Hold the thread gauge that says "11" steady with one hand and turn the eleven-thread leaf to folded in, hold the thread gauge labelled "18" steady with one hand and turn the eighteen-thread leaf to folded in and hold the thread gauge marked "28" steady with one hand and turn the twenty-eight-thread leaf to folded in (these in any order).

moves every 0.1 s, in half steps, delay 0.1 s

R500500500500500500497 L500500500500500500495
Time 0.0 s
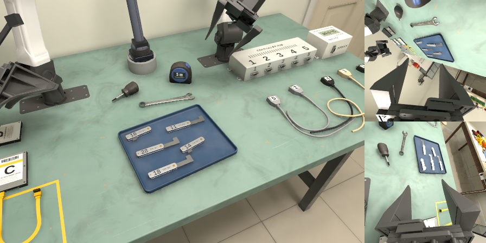C545 R424587364582557493533443425075 L521586405441566453581546464075

R507500501495492503500 L498500496503498500500
R518502499485480509490 L496500486506496499489
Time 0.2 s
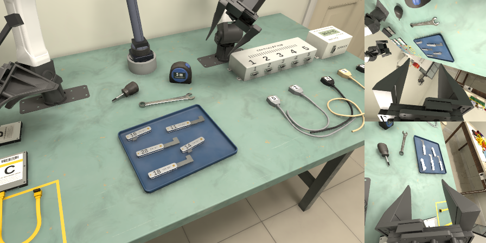C545 R425587364582557493533443425072 L521586405441566453581547464070

R537504499474462517500 L490502477511492499500
R557506496463446521493 L486502469517488498489
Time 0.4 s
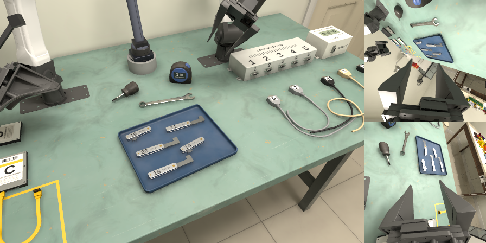C545 R428587365581559498542440432065 L520587404442568455581548468059

R568510495460436522500 L482502465520486498500
R573518494461432520493 L480504464520484498489
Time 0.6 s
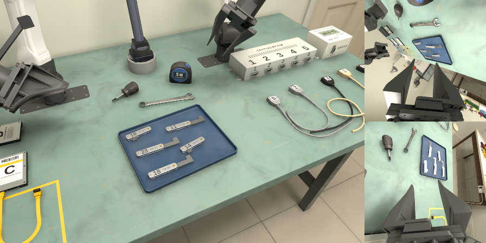C545 R435588364576565507560435453051 L518588401444571458583550475039

R572522496461430517500 L479508463520484498500
R572524499459428516494 L479510463521484496489
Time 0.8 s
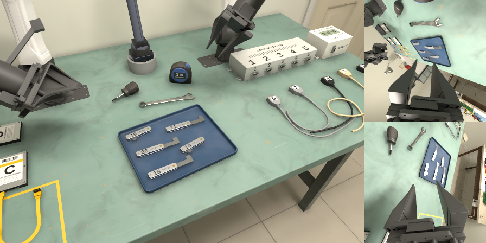C545 R439589364572568513568434468051 L517588400446573459584551481037

R573522502456426514500 L479512463521482496500
R574518500456426511493 L480514464521482496490
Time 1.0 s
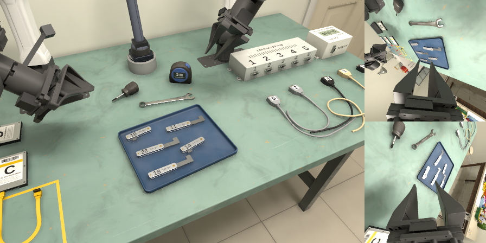C545 R446591365566573519575434492045 L515590397448577462585551488026

R574518500454426510500 L482516465519482495500
R574520500455426508493 L482518465519482495491
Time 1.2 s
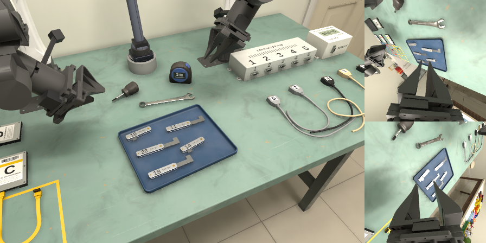C545 R454593365558578523575438522031 L513592394452580465586551498006

R574520500455426505500 L483520466518480494500
R575522498455426502497 L485522468518480494495
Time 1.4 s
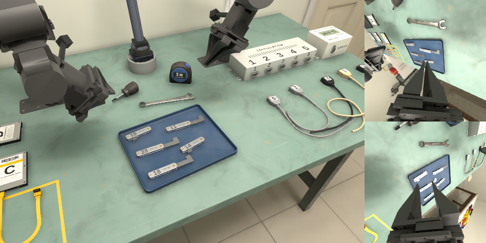C545 R458595365553581525571442540031 L512593393454582467587550504005

R575524496456426501500 L484524469518480494500
R575526496457426499500 L484526469518480494500
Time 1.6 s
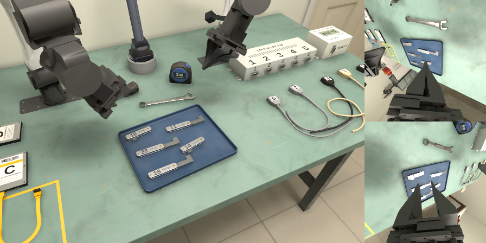C545 R464596365548584525560448561028 L511595391457585470587548512000

R575528496457424496500 L484528472516478492500
R575530496457424494500 L484528475515478491500
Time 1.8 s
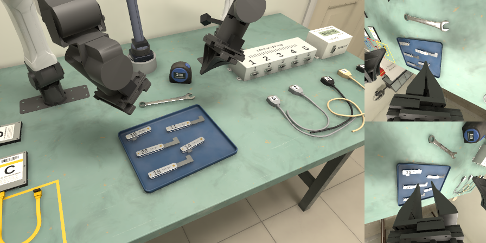C545 R472599365542588524540458582028 L509598388462588472587545521000

R574532497457424494500 L486530476516478490500
R573536502456426491500 L490532474516478490500
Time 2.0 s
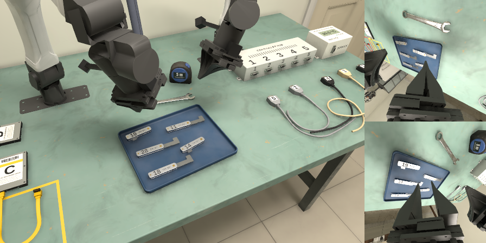C545 R476601365539589523525466591028 L508600388465590474587542527000

R566544504459426490500 L493538477514478488500
R556556504461426492500 L496544486514478488500
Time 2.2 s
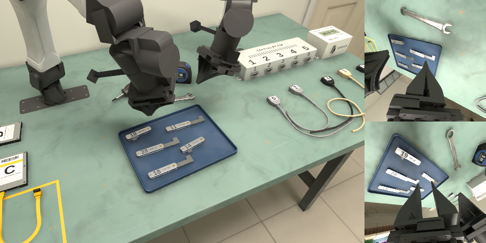C545 R481605366537591520504477597028 L508603386469592477586538535000

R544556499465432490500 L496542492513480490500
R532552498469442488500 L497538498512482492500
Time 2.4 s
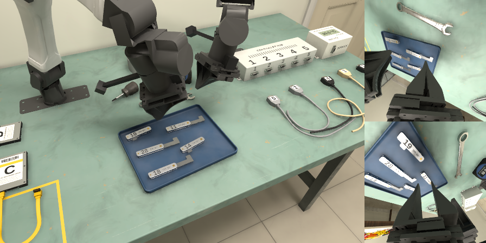C545 R487610366537591517479491597028 L508607385474594479584533542000

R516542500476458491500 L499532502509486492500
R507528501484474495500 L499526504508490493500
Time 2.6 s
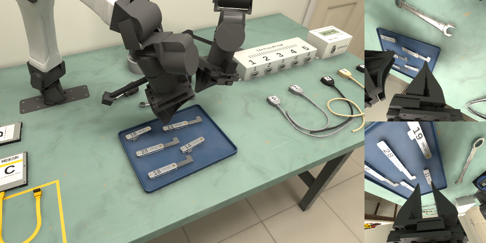C545 R488612366537591516469496595028 L507608385476595479583531546000

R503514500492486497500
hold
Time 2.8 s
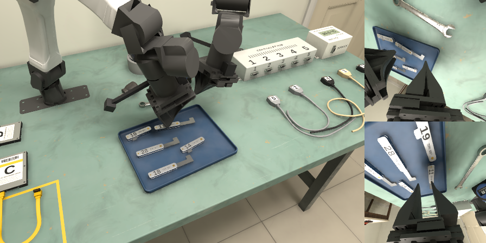C545 R488614365537592515465499593028 L507609385477595480583530548000

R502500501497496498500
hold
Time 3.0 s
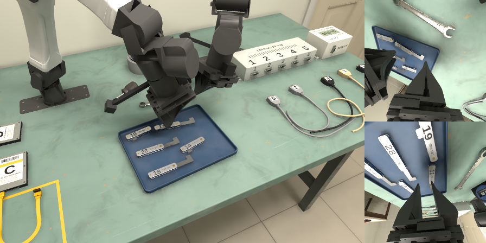C545 R488614365537592515464500593028 L507609385477595480583530547000

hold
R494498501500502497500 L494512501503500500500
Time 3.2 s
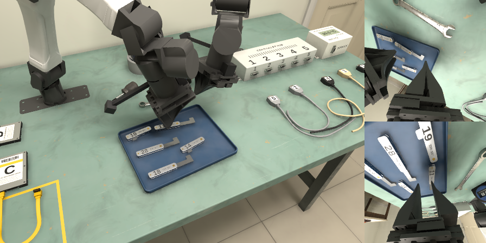C545 R488614365537592515464499593028 L507609385477595480583530547000

R483496499501510496500 L487512497503500502500
R469498506502516491500 L480518497505500507500
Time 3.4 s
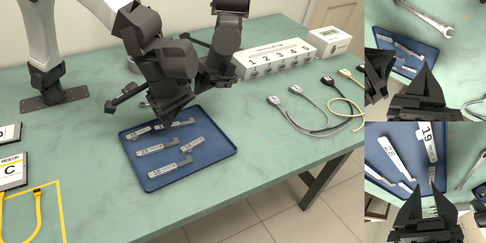C545 R486615366538591514467499594028 L506610385477595481583530547000

R459504513503522490500 L474524494505498509500
R460506515503522490500 L475526493
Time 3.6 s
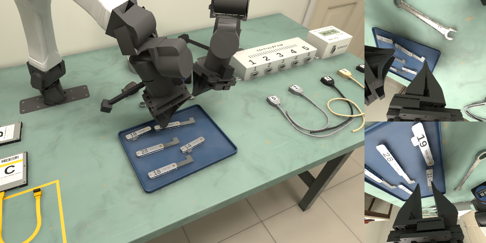C545 R484615366541590513471499596028 L505611385475595482582531548000

R473506512503516492500 L480526497503498505500
R488502506502510494500 L487520500505500504500
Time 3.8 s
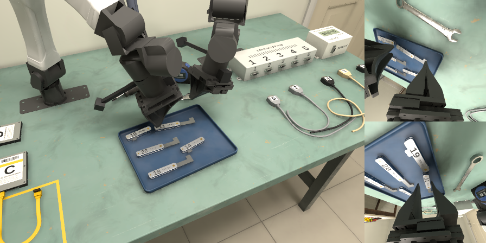C545 R481616368543590511477499597028 L503613384474595482581532549000

R496500502
L495510503
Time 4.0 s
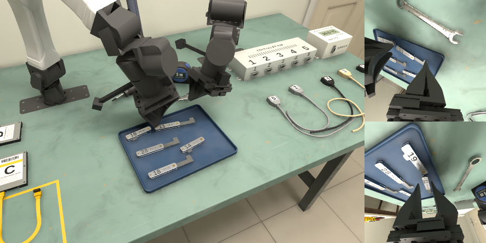C545 R480616368544589511478499597028 L503614384473595483581532549000

hold
hold
R497506500501502498500 L494506498502500501500
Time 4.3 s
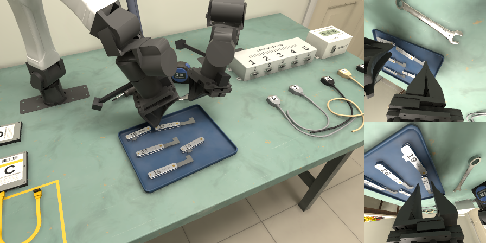C545 R480616368544589511478499597028 L503614384473595483581532549000

R495522503503500502500 L492504491500500500500
R495532503 L491504485
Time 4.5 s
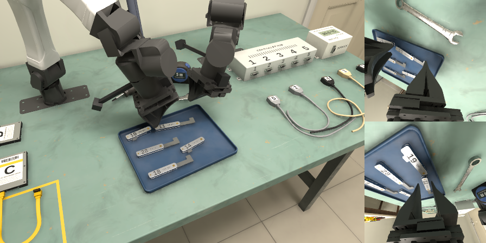C545 R480618368543590512478498597028 L503614384473595483581531549000

R499538502503498502500 L491502483497498500500
R500538500 L492502481496498499500
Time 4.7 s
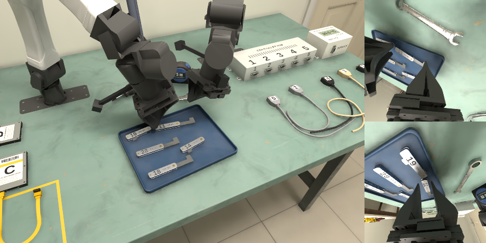C545 R480619368543589512477498597028 L502615383473595483581531549000

R497532500 L491502483
R497522500 L491502485
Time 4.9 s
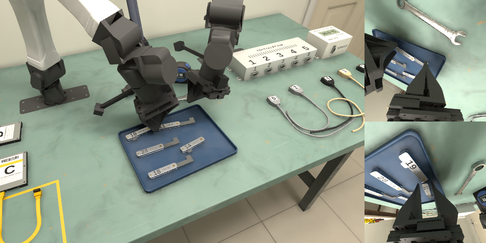C545 R480622368542590512477498597028 L502615382474595482581532549000

hold
hold
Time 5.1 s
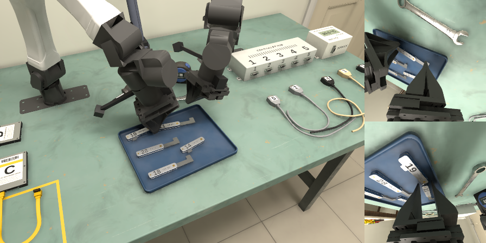C545 R480622368542590512477498597028 L501615382474595482581532549000

R497510500503500500472 L497502490
hold
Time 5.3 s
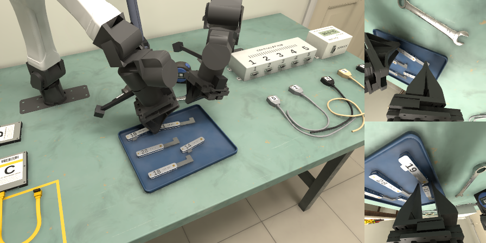C545 R480623368543590512477497597017 L501615382474595482581532549000

hold
R498508503502498501500
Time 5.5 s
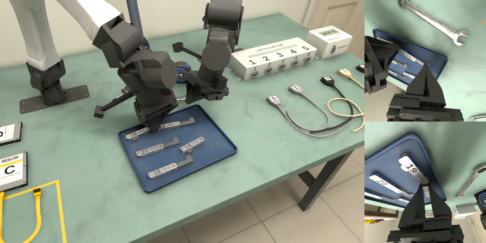C545 R480623368543589512477498597014 L501615382474595483581532549000

hold
R500494500500498500500 L501508493
R505470497498500496500 L507518498501498498500
R507452495 L508528499
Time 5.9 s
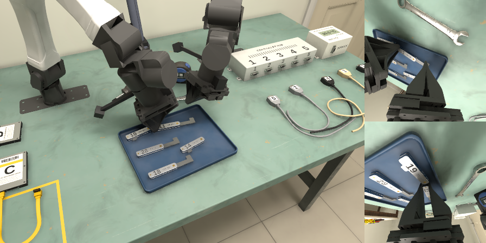C545 R480622368543590512477498597014 L502615382474595482581532549000

R507442495498500493500 L509536502
R509444495 L510536503
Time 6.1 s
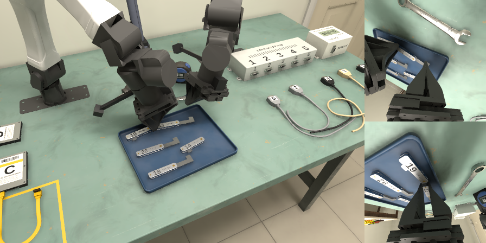C545 R480620368542590513477497597014 L502616381474595482581532549000

R508456496 L509528502
R507470498 L507520501
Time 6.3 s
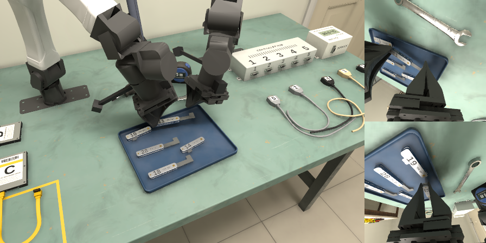C545 R480616368543589512477498597014 L502619381474595482581532550000

hold
hold
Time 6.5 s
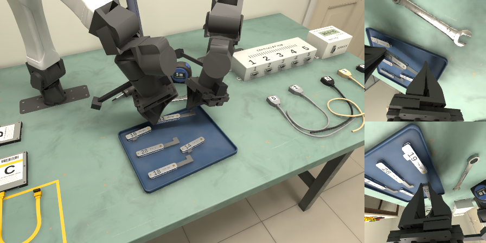C545 R480615368544589512477498597014 L502620381474595482581532550000

hold
L503502490502500501500
R506488499 L503496477499502504500
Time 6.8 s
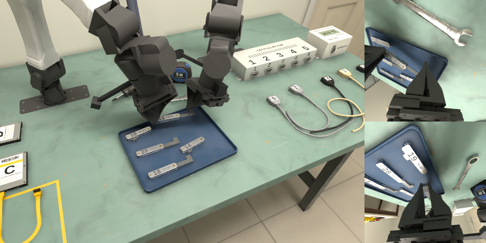C545 R480615368544589512477498597014 L503620381474595482581532550000

L507492462497502510500
R504490498500500497500 L512492453492502517500
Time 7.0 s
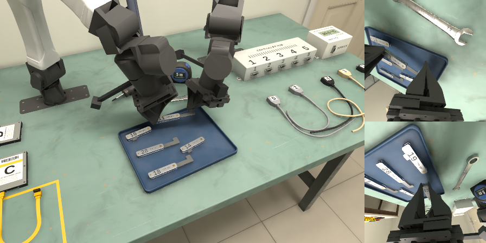C545 R480615368543589512477498597014 L503619379472594483580533550000

R506490499 L515494443489502520500
R509492502 L517498434490502523500
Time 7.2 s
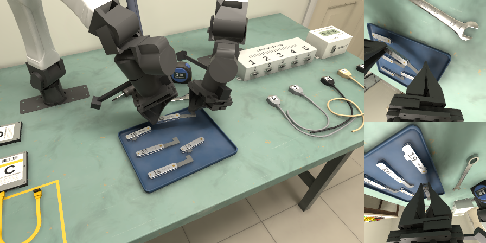C545 R480615368543589512477498597014 L504619377468593482579537549000

R507494501501500498500 L511500425490502525500
R507496501 L505502420492500527500
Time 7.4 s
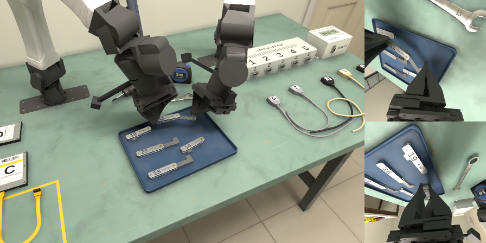C545 R480615368543589512477498597014 L505619372462590480577543548000

R508496503 L494502421494500526500
R508498503 L480500425496500528500
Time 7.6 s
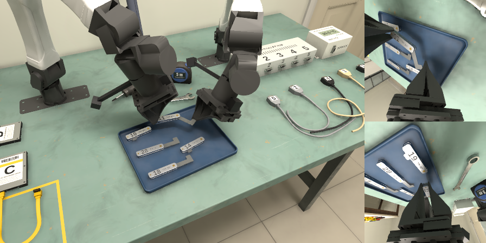C545 R480615368543589512477498597014 L505619364454586478572550548000

L459498439498504529500
R508500503500498500500 L442496457499506530500
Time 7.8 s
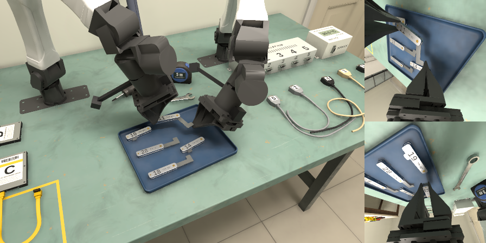C545 R480615368543589512477498597014 L503619361449583479570554547000

L439502477502506530500
L434506496505506529500
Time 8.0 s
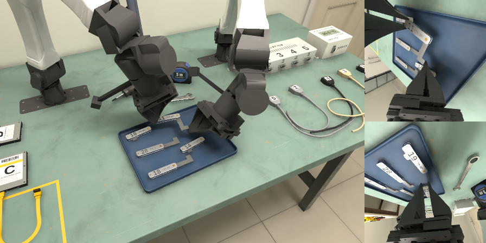C545 R480615368543589512477498597014 L499619358443579480566559547000

R509498502 L433506508504506527500
R510498500501500498500 L432500515504504524500
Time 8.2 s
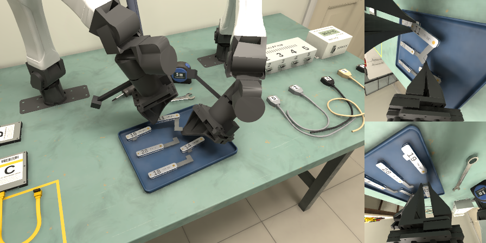C545 R480615369543590512477498597014 L495620357437575481562563546000

L441490522502504517500
L450484527500502510500
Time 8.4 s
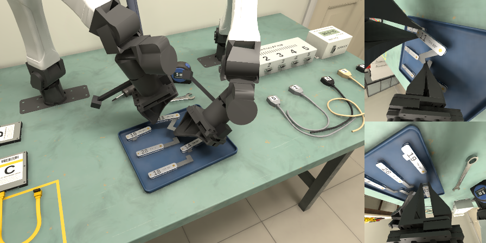C545 R480615369543590512477498597014 L489620358432571481558567546000

L462480531
L471480533
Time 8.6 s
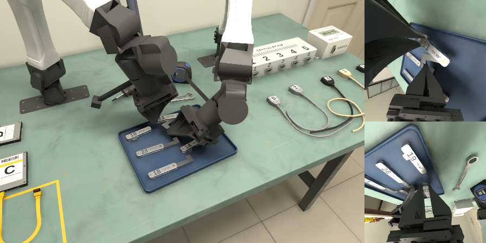C545 R480615369543589513477497597014 L486620359432571482558568546000

L478480531
L483482525
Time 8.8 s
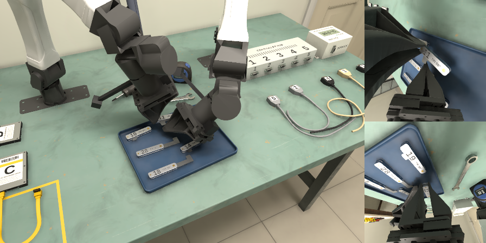C545 R480615369543589513477497597014 L484619362431570482558568546000

L487484520
L489484517
